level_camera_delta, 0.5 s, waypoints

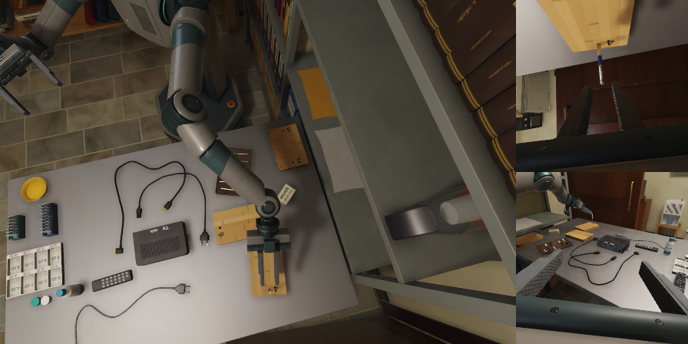R -706 784 495, 70 23 -68, -71 13 -69, 128. L 35 926 -72, 4 53 -85, 100 3 7, 34. Base. Camera 1053, 0 96 29, 100 0 0

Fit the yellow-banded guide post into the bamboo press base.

R500500500500500500500 L476465606546461541500 B500500500
